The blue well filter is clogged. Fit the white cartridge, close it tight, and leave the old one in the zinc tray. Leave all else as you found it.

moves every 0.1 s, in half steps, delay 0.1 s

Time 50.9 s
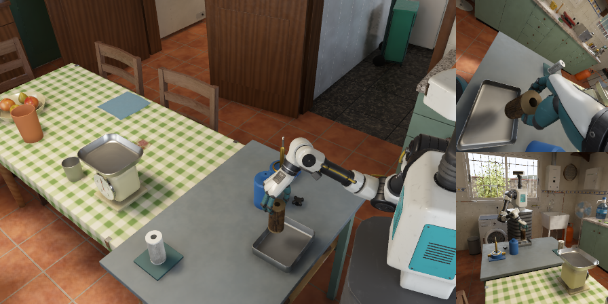C539 R535766505500600501416501445049t514515624i525578625m507579626r490543556l478542551e624745495

R504502495
hold
hold
hold
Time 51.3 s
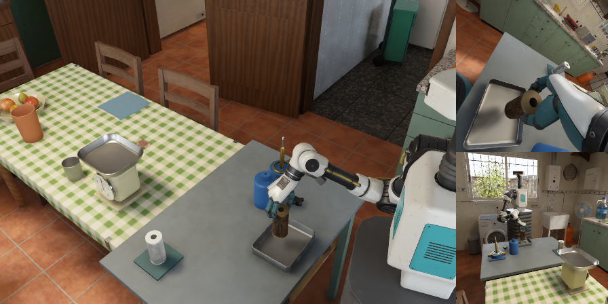C539 R537769504500600501417500444049t513515624i525578625m507579626r489543556l478542551e626745494

Rt506544485i496477495m499476492
hold
hold
hold
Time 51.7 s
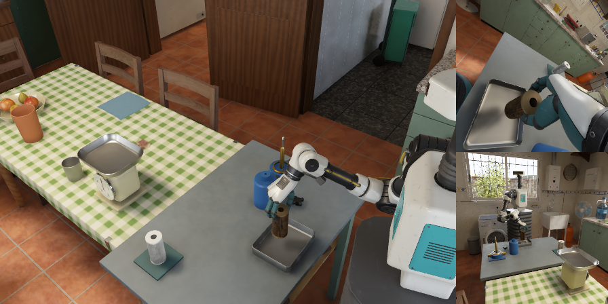C539 R537769504500600500417500444049t514515624i524578625m507579626r489543556l478542551e626745494

R499496497500498500500
R498498499
R498498499500500500500
hold
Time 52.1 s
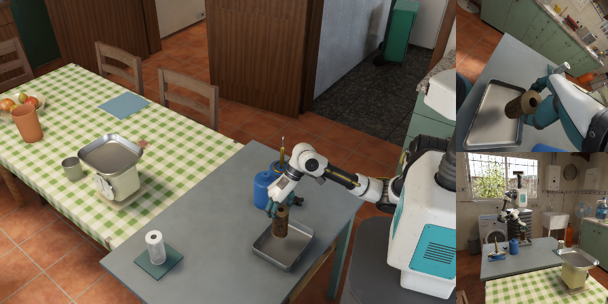C539 R537769504500600500418500443049t514515624i524578625m507579626r489543556l478542551e626745494

hold
hold
R495518502
R493540506
R494554504
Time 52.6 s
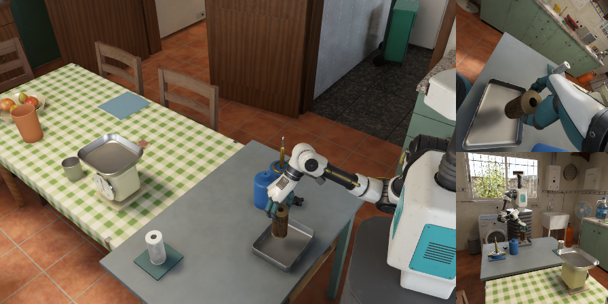C539 R537771504500600500417500444049t514515624i524578625m507579626r489543556l478542551e626745494

R497552501
R499544497
R502530496t506544485
R501516498
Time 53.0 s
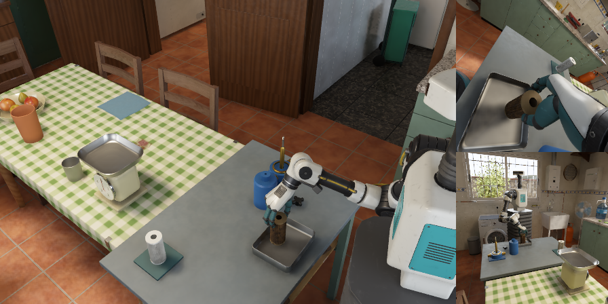C539 R536782505500600500417500444049t514515624i524578625m507579626r489543556l478542551e625747489

hold
hold
Rt503535491i498482497m499482495
Rt501512499i499494500m500494499
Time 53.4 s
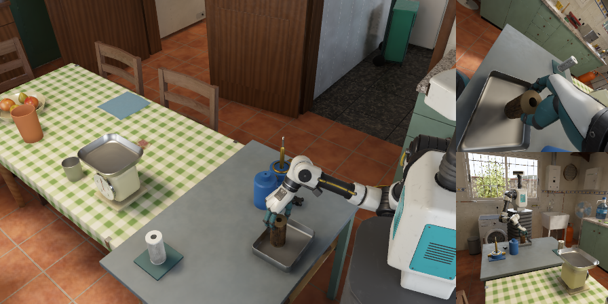C539 R536784505500600500417500444049t516514624i524578625m507578625r489543556l478542551e625748488

Rt500499500i500501500m500501500
Rt500497500i500503500m501503500
Rt500496500i500505500m500505500
Rt499489499i500511499m500511499r500498503l500499501
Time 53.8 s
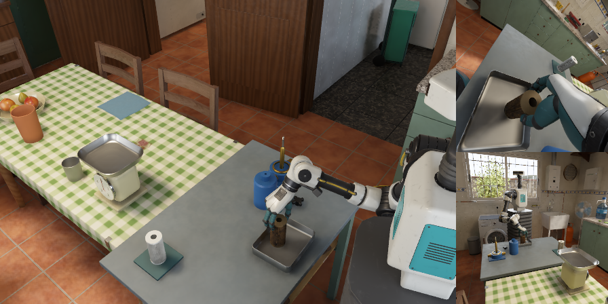C539 R536784505500600500417500444053t517512625i524580626m507580626r489543556l478542551e625748488

Rt499492500i500509500m499509500r500499503l501498505
Rt499497500i500502500m500503500r500498507l500499504
Rt499502500m500498500r500500504l500499503
Rr500500504l500500502
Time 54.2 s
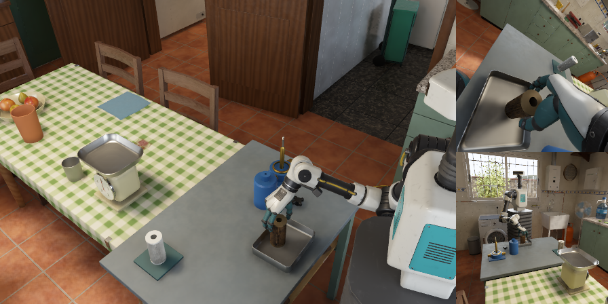C539 R536784505500600500417500444072t515503624i524590626m507590625r490541560l478540555e625748488

Rr500500502
Rr500500502l501500502
Rr500500502
Rl500500502
R499486497t500492500i500508500m500508500r500499501
R499464497l500500501
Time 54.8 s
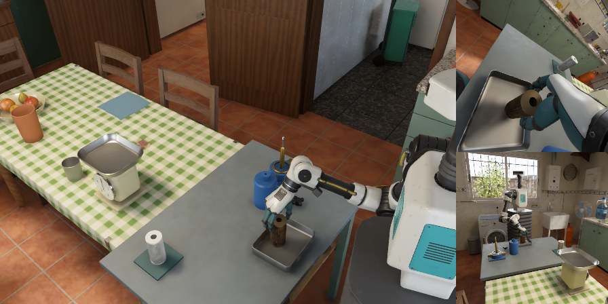C539 R536784505500600500417500444066t515506624i524587626m507587625r490541565l478540558e625748488

R499448506500502500500t500494500
R501444518500506500500
R501446544500518500500
R500446581500532500500l501499500
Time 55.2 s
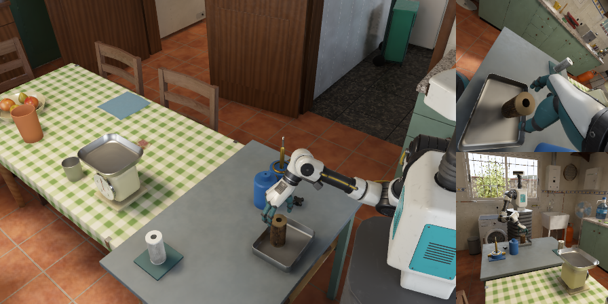C539 R536776506500600500416500445082t515498624i524595626m507595625r490540566l478540559e626746493

R502446607500544500500
R504448619500554500500
R503454621500560500500
R502456623500566500500
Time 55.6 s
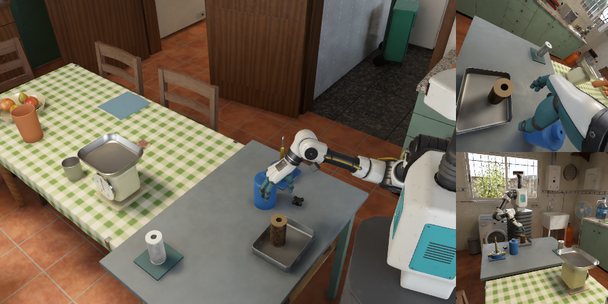C539 R537765526500600500404500471082t515498624i524595626m507595625r490540566l479539559e632734510

R500458622502568501500
R502458623502570501500
R502462623502568501500
R503462625502566501500
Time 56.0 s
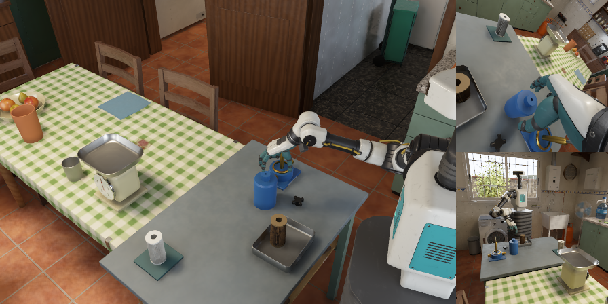C539 R537757552500600499402500518082t515498624i524595626m507595625r490540566l479539559e634725519

R504464623503562499500
R503464625503558499500
R502468612501546498500
R501474594501534498500
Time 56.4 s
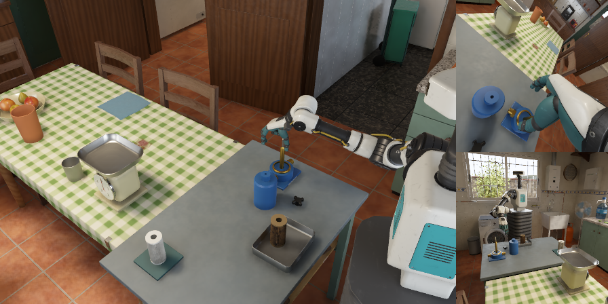C539 R538750578500600500419500559082t515498624i524595626m507595625r490540566l479539559e623722522

R500482561503520499500
R501492524503508499500
R501496503
hold
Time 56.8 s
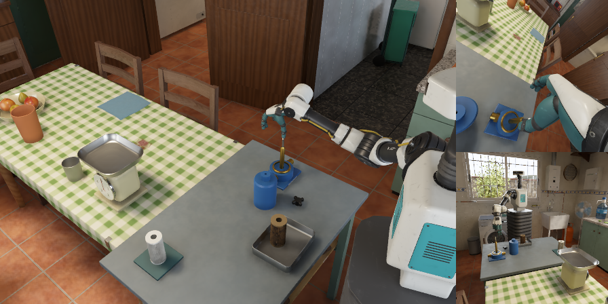C539 R538746593500600499430500571082t515498624i524595626m507595625r490540566l479539559e613719523

hold
hold
hold
B501501503
B502504512
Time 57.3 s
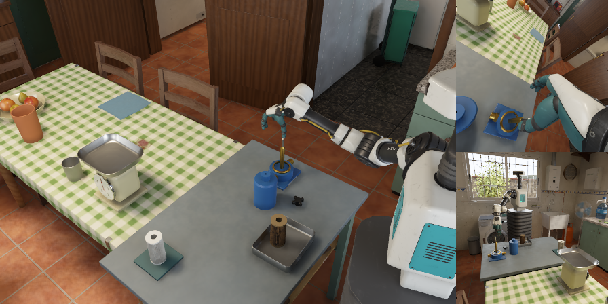C539 R538746593500600500430500571082t515498624i524595626m507595625r490540566l479539559e613720523

B505509525
B508514538
B510518549
B511522560
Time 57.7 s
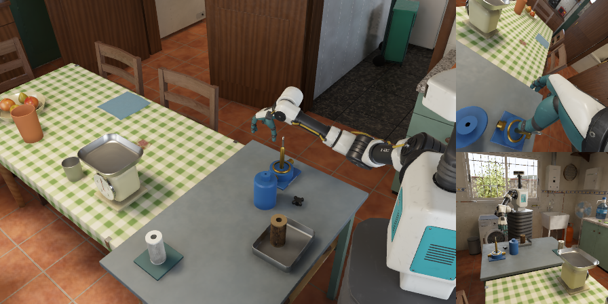C539 R524746585500600500425500566082t515498624i524595626m507595625r490540566l479539559e603720521

B513524567
B514526572
B514527575
B514528577
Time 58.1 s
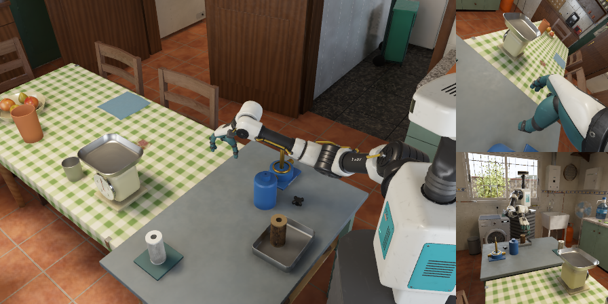C539 R483746557500600500414500550082t515498624i524595626m507595625r490540566l479539559e574720509

B513527574
B513525569
B512523563
B510520554
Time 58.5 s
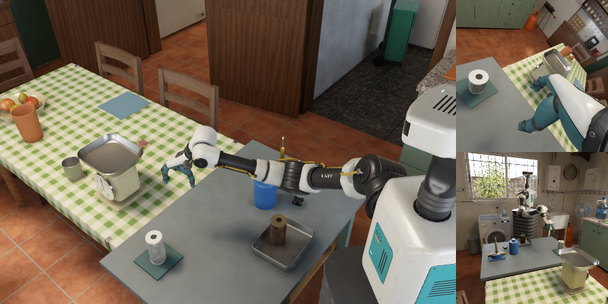C539 R446746516500600500405500530082t515498624i524595626m507595625r490540566l479539559e544720490

B508516544
B506511532
B504506518
hold
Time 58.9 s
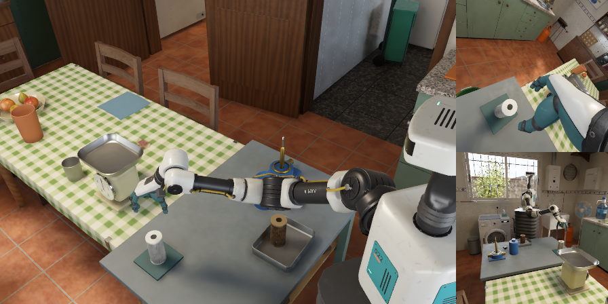C539 R427746487500600500401500517082t515498624i524595626m507595625r490540566l479539559e529720475

hold
hold
hold
hold
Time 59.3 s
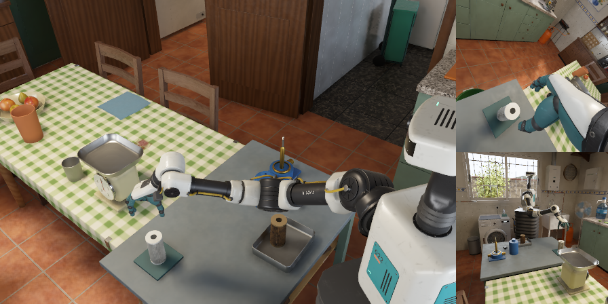C539 R426746486500600500401500516082t515498624i524595626m507595625r490540566l479539559e527719474

hold
hold
hold
hold
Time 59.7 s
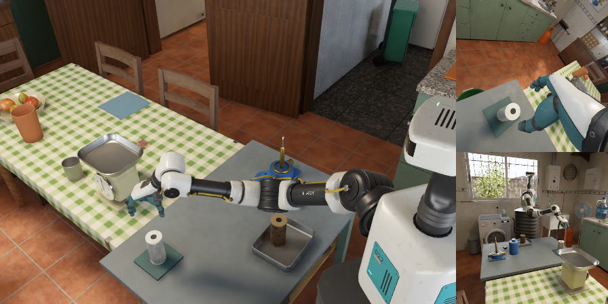C539 R426746485500600500401500516082t515498624i524595626m507595625r490540566l479539559e527720474

hold
R506522502
R508552508500502500500
R511584511
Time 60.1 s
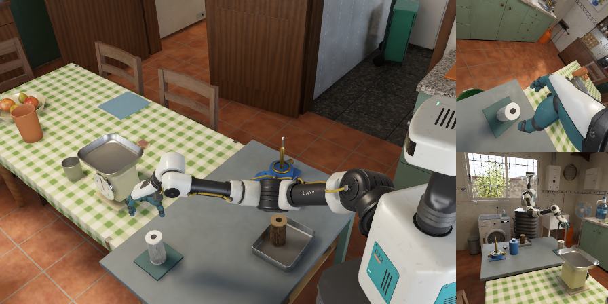C539 R426748486500600500401500516082t515498624i524595626m507595625r490540566l479539559e528720474

R511596515500504500500
R512592514
R509570508
R505536504501502503500
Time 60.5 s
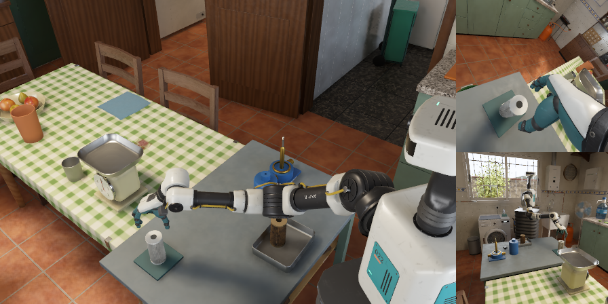C539 R428764488501600500402501518082t515498624i524595626m507595625r490540566l479539559e531725471

R504510500
hold
hold
hold
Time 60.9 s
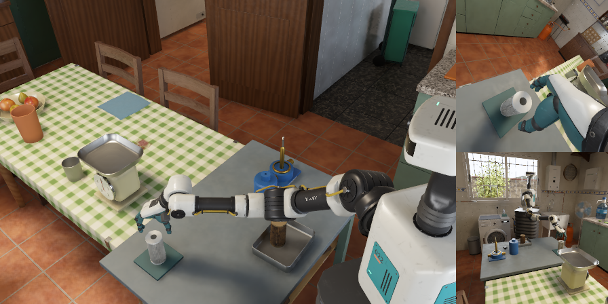C539 R428772489500600500402500519082t515498624i524595626m507595625r490540566l479539559e532726470

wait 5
R503494497
hold
hold
hold
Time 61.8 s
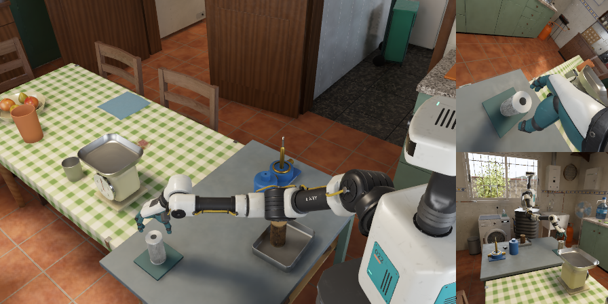C539 R429771489500600500402500519082t515498624i524595626m507595625r490540566l479539559e532726471

R492520492t500505500i500496500m500495500
R483544488
R488552488t500505500i500496500m500495500
R496542494t500505500i500496500m500495500
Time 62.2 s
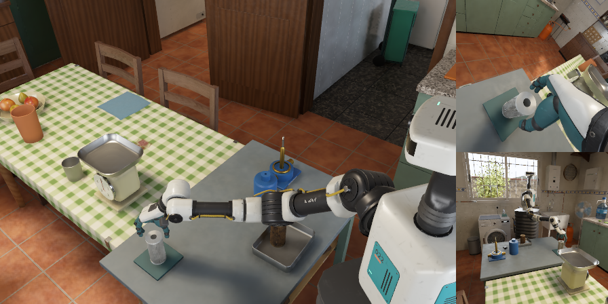C539 R426777488500600500402500519074t515503624i524592626m507591625r490540566l479539559e530727467

R503522499t500505500i500496500m500495500
R504506500t500505500i500496500m500495500
Rt500505500i500496500m500495500
Rt500505500i500496500m500495500
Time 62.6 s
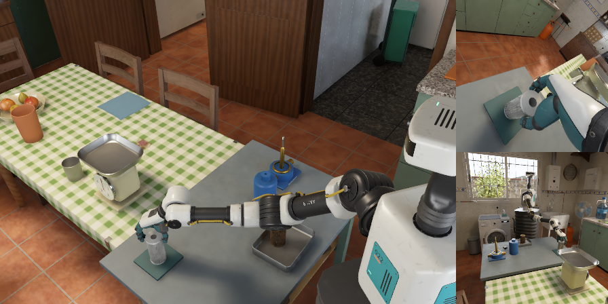C539 R426782488500600500402500519063t515508624i524587626m507585625r490540566l479539559e528728464

Rt500504500i500496500m500495500
Rt500504500i500496500m500495500
Rt500504500i500496500m500499500
Rt500499500i500495500m500501500
Ri500495500
Rt500508499i500497499m500495499
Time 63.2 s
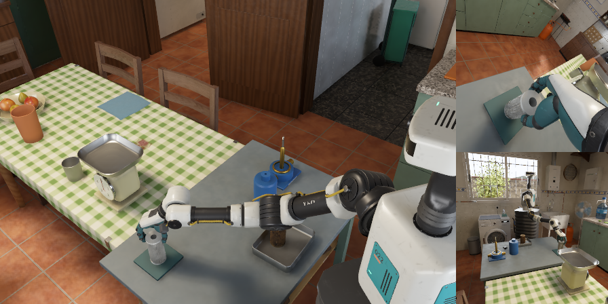C539 R426782488500600500402500519054t515512624i524581626m507581625r490540566l479539559e528728464

Rt502527495i499490498m499487497r500501498l500501498
Rt504542489i498482497m499481495r500500497l501500497
Rt504544486i498479496m499479494l501500497
Rt504544485i498476495m500477493r500500497l501500498
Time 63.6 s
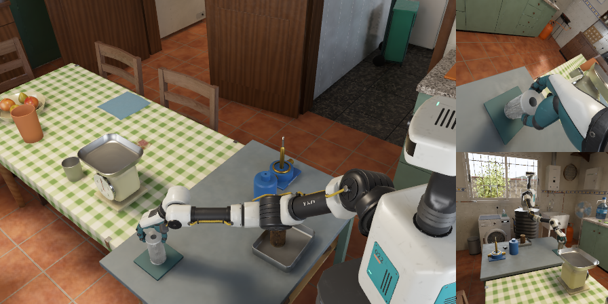C539 R426782488500600500402500519050t515515624i524580625m506579625r490540564l479539558e528728464

Rr500500497l501500498
Rl500500498
Rr500500497l500500498
R503484499
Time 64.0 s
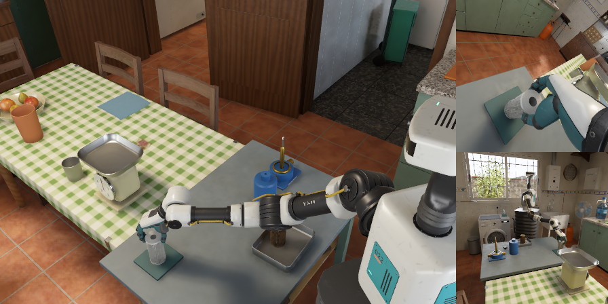C539 R426782488500600500402500519049t515516624i524580625m506579625r490540561l479539555e528728464

R503464499r500501497l500501498
R503440499500498500500
R506418502500496500500
R509400504500492500500t505543485r500501499l500501499
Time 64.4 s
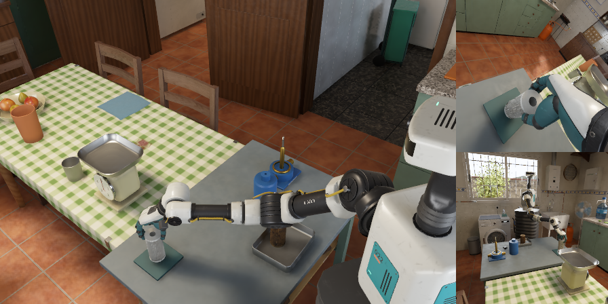C539 R426777488500600500402500518049t515516624i524580625m506579625r490541558l479540552e529727466

R515384506500490500500
R515376506500486500500
R516370509500484500500r500501499l500501499
R516370509498484499500
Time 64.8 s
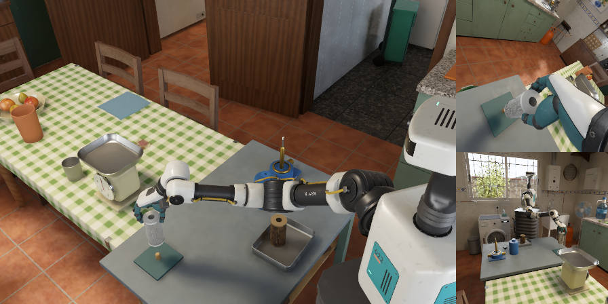C539 R428755489500600501401500511049t515516624i524580625m507579625r490541557l478541551e531721476

R517368507498486499500
R515380506498488499500
R513402506500492500500
R511434505500494500500
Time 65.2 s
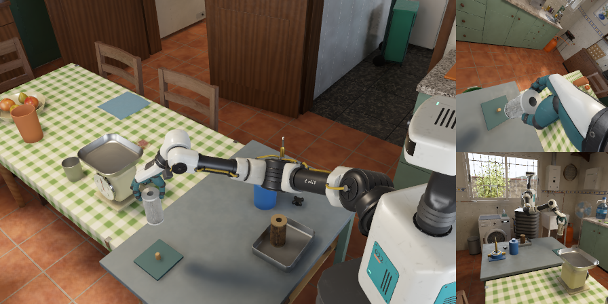C539 R431730491500600500400500502049t515516624i524580625m507579625r490542556l478542551e531708486

R506466501
hold
hold
hold
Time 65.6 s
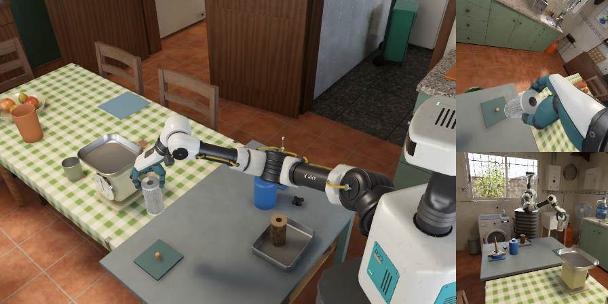C539 R432722492500600500400500499049t515516624i524580625m507579625r490542556l478542551e530704488

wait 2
B499499497
B498496488
B495491476
B492487463
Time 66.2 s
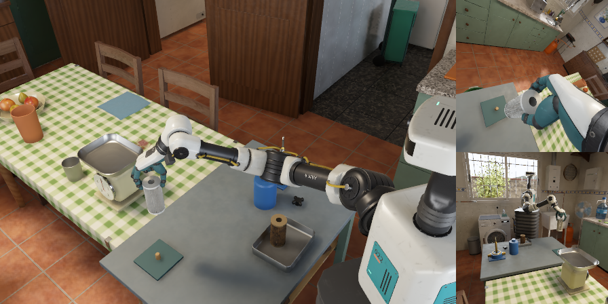C539 R433722494500600500400500500049t515516624i524580625m507579625r490542556l478542551e532705489

B489483452
B487480442
B484477433
Rt506543485r499501500 B483476428
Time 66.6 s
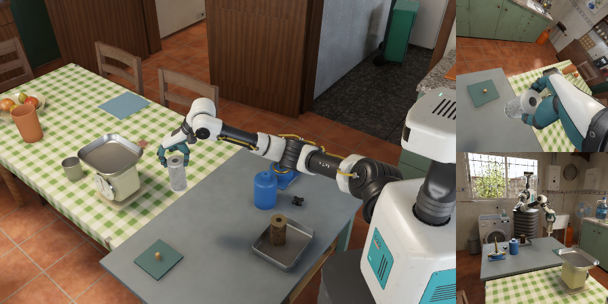C539 R453722523500600500401500514049t515516624i524580625m507579625r490542556l478542551e550704504

B483474425
B483474424
B482475425
B483476427
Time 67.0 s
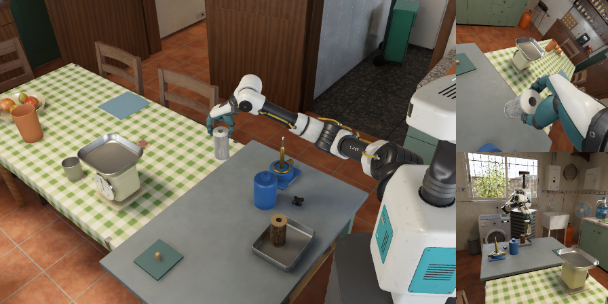C539 R492722562500600500406500535049t516515624i524580625m506579625r490543556l478542551e582704522

B485478435
B487480441
B489483452
B492487463
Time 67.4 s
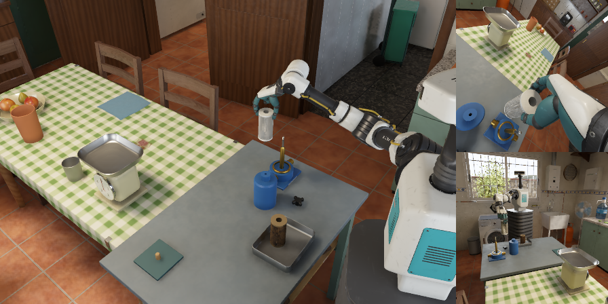C539 R530722587500600500414500552049t516515624i524580625m506579625r489543556l478542551e614704532

B495492476
B498496489
hold
hold
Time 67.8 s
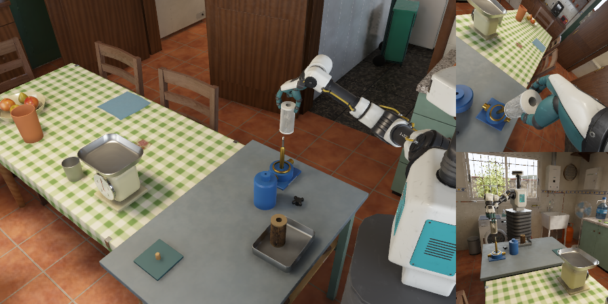C539 R552722597499600500420500560049t516515624i524580625m506579625r489543556l478542551e627704534

hold
hold
hold
hold
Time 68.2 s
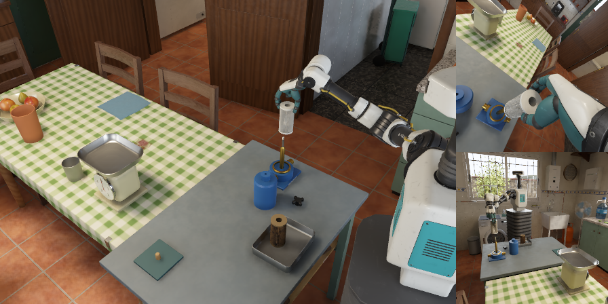C539 R551722597500600500420500560049t516515624i524580625m506579625r489543556l478542551e627704534

R502496496
hold
hold
hold
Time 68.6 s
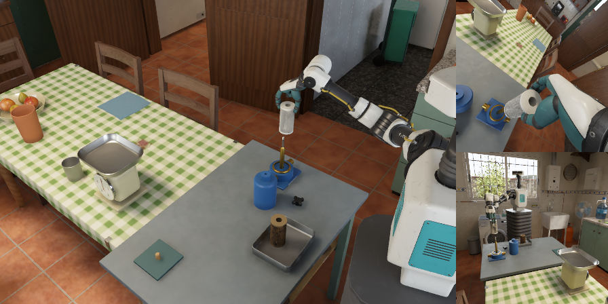C539 R551722597500600500420500560049t516515624i524580625m506579625r489543556l478542551e627704534

R480512485500498500500
R462526477500494500500t503543485i497475495
R466522479
hold
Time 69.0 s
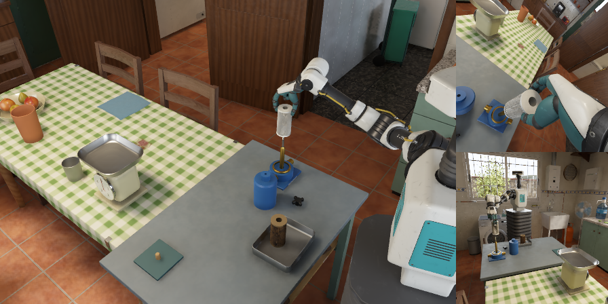C539 R548725595500600500419500558049t516515624i524580625m506579625r489543556l478542551e623708532

hold
hold
R503496497
hold
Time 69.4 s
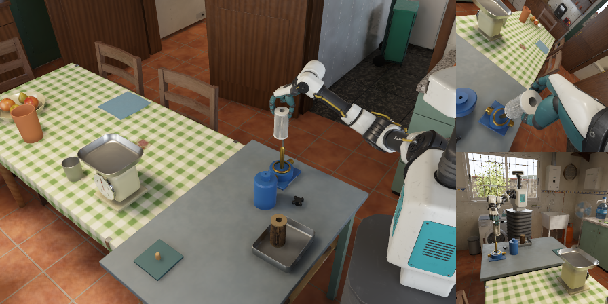C539 R546726594500600500418500558049t515515624i524579625m506579625r489543556l478542551e621709531

hold
hold
R510502502
R520510509
R520522509
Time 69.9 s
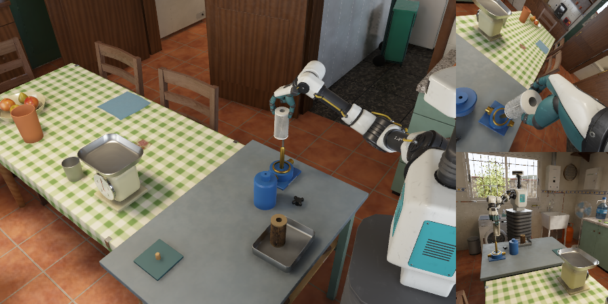C539 R546727594500600500418500558049t515515624i524579625m506579625r489543556l478542551e622709532

R512532503
R503540497
R500546496
R499552497
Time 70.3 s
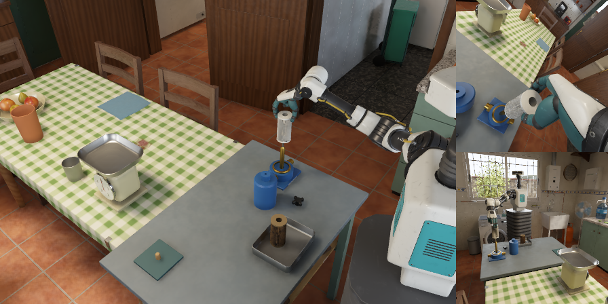C539 R549734596500600500418500558049t515515624i524579625m506579625r489543556l478542551e626710531

R501560498
R502572496
R502580496
R502586496
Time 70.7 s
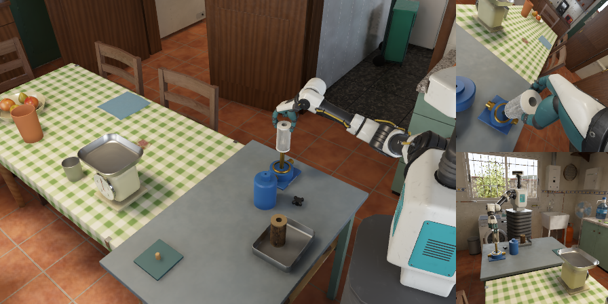C539 R549747596500600500418500558049t515515624i524579625m506579625r489543556l478542551e626715528

R501586498
R502578496
R502564496
R502546496
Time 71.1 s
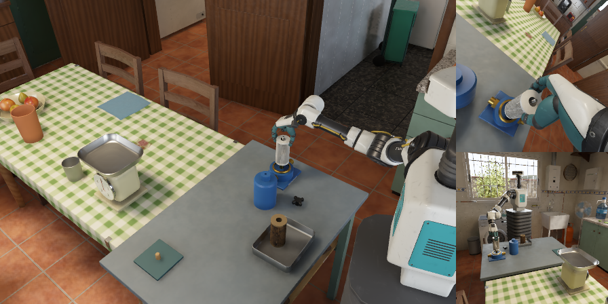C539 R549765596500600500418500558049t515515624i524579625m506579625r489543556l478542551e624721524

R500530496
R502514496
hold
hold
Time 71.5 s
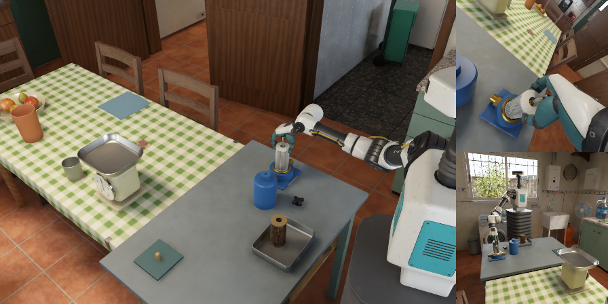C539 R549772596500600500418500558049t514515624i524579625m506579625r489543556l478542551e622724522

hold
Rt502523495i498488498m500488497
Rt500501500i500500501m500499500
Rt500498500i500502500m500502500
Rt500496500i500504500m500504500
Rt500489499i500510499m500510500r500499502l500499501
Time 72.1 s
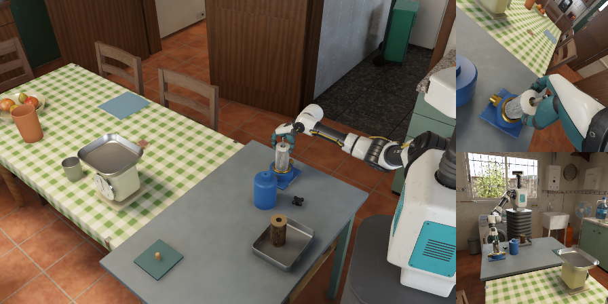C539 R549772596500600500418500558053t514513624i524581626m506580625r489543556l478542551e621724522

Rt501490500i500511500m500512500r500498504l501497503
Rt501495500i500504500m500506500r500499503l500499504
Rt501501500i500498500m500498500r500499506l501499503
Rl501499505
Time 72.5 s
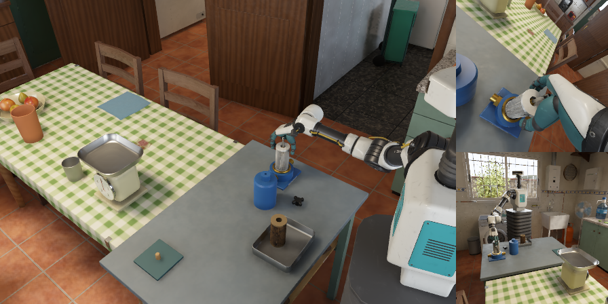C539 R549773596500600500418500558073t515503624i524591626m506592625r490541559l478540553e622724522

Rt500502500r500499505
Rr500500502l500500504
Rr500500502
hold
